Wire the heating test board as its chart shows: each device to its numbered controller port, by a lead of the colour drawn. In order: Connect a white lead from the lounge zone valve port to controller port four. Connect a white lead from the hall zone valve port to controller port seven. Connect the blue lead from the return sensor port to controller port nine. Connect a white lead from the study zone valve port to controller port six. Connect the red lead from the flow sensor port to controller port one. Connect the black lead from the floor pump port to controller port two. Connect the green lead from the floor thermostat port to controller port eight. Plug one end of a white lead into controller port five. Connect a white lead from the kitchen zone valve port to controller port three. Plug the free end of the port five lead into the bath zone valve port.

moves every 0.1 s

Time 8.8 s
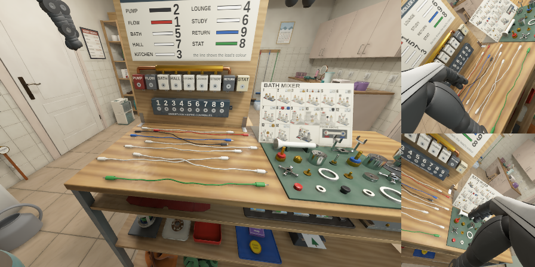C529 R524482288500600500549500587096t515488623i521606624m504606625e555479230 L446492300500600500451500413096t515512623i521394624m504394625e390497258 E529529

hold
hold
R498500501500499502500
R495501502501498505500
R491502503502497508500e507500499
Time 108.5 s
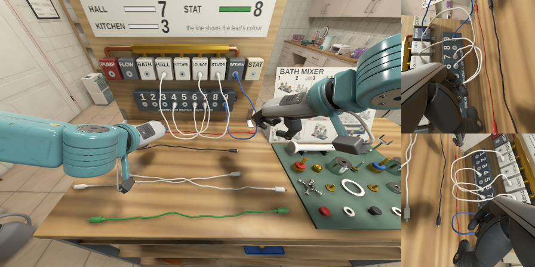C541 R552560319521595524428499569012t517528606i518566608m506543574e625513259 L461574329458572556428511432012t517472606i517434607m506457574e393522279 E500541

R517537501490515508500e508515496 L467525509498482503500
R517537503490515508500 L468525514498482503500
R517537504491515509500 L469525516498482503500
R517537504492514510500 L470524517498482502500
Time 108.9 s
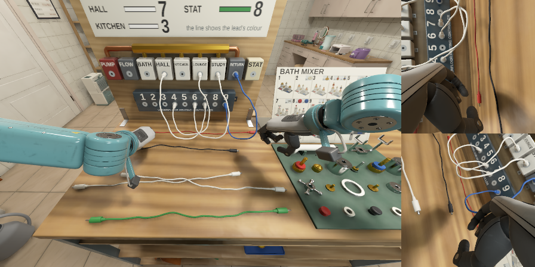C541 R558574319514599508442501582012t517528606i518566608m506543574e629520258 L449583332445571543445507417012t517472606i517434607m506457574e393528281 E500541

R514533511494512509500 L474521519498484502500
R510528522495509507500 L480517521498487501500
R504520536497506504500e488500521 L488512524499490501500e512503510
R499514547e481495531 L495508527500493501500e513501511
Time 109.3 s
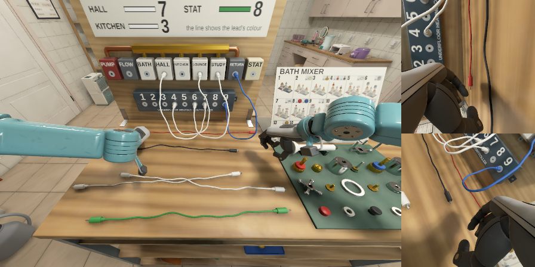C541 R563588327502600497456503590012t517528606i518566608m506543574e628525261 L438592341435571527465504406012t517472606i517434607m506457574e396532284 E500541

R497510553e476495535 L499505529500495501500e515502512
R496510555e474500535 L500504530499496500500e515503511
R497508552e473503532 L500502531500497500500e514503510
R498505548e474505528 L501502532500498500500e515502510
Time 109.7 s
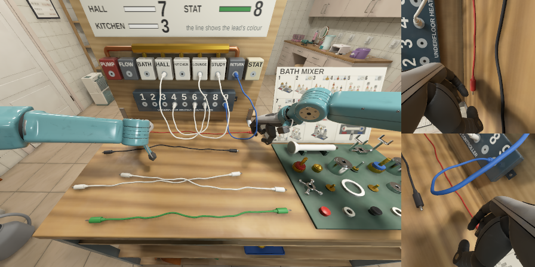C541 R562591346502600497457504590012t517528606i518566608m506543574e617525275 L438593352433571522471503404012t517472606i517434607m506457574e402532288 E500541

R499503543e476507525 L501503531
R499502540e476508523 L500502531
R499501531 L500501526
R500500521 L500500518
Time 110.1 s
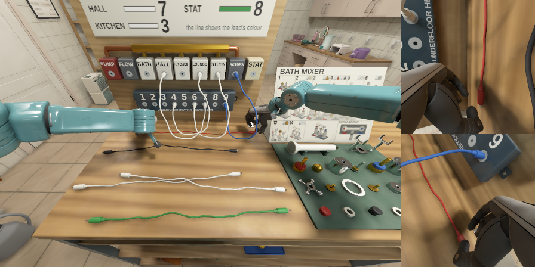C541 R562593365502600497457504590012t517528606i518566608m506543574e608528285 L438594366432571521473502404012t517472606i517434607m506457574e408534292 E500541

R500500510 L500500509
R500500504
hold
hold
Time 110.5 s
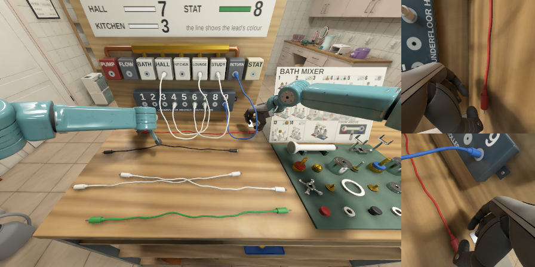C541 R562593368502600498457503590012t517528606i518566608m506543574e606529286 L438594369432571521472503404012t517472606i517434607m506457574e409534293 E500541

R502505500500502500500 L500504500
R503511500501504501500 L500508500501499500500
R504518499501505501500 L500512499501498500500
R504520499501505501500 L501514499
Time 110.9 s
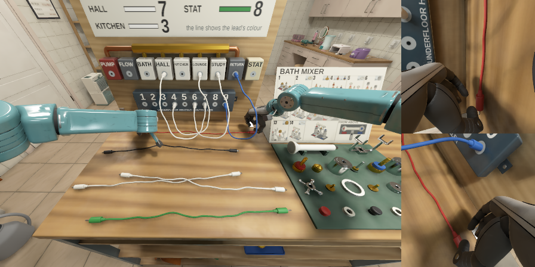C541 R563597368501600498461502592012t517528606i518566608m506543574e607530286 L438597368432570521473503404012t517472606i517434607m506457574e410536293 E500541

R503517499 L501514499
R502511500500502500500t500503500i500497500 L500512500t500497500i500502500
R501506500t500505500i500495500 L500508500t500495500i500504500
L500505500i500504500
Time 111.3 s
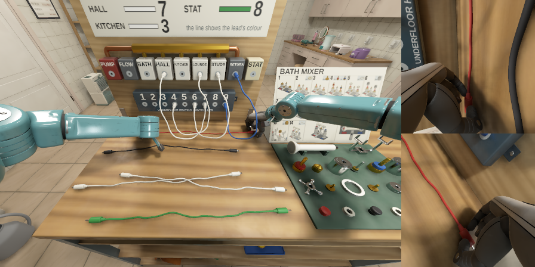C541 R564602368501600498464502593009t517530606i518564608m506543574e607532286 L438602368432570521474504404009t516471606i518435607m506457574e411539294 E500541

R499501500i501495500 Li500505500
Rt500502500i501495500
Rt500501500i501495500 Li500505500
R500500500t500500499i500498499m500500499 Lt501498500
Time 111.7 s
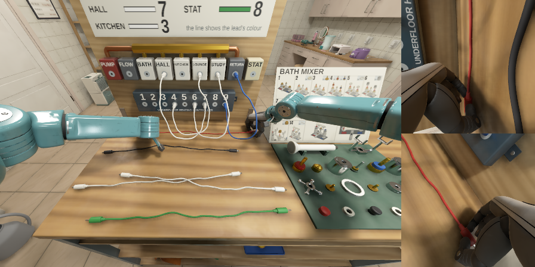C541 R563603368501600499464502593004t517532606i518560608m506543574e607532287 L438602369432570521474504404005t516468606i518438608m506457574e411539294 E500541

Rt501504497i501496497m500500497 Li501505500
Rt501507496i501494496 Lt501499500i500501500
Rm500500497 L499503499t501499499i500503498
R500498501t501508497i501492497m500500497 L499501499t501495498i501506497m500500497
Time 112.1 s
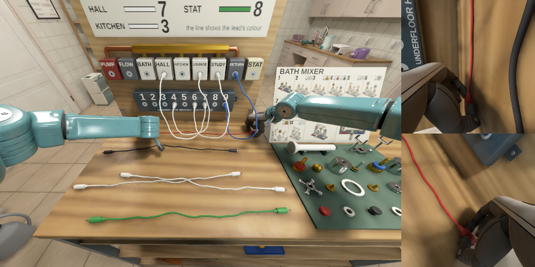C541 R563603368501600499464502593002t518534605i519558607m506543571e607532287 L438602369432570521474504404003t517467606i518440608m506457574e411539294 E500541

R500493501500499500500m500500497 L499496499t502493497i502508496
R500489500500498500500m500500497 L500489500i501507497m500500497
R500487499500496500500m500500497 L500485500t501495498i501505499m500500497e499489499
R500488500500496500500 L500486500t500497499i500503500m500500497
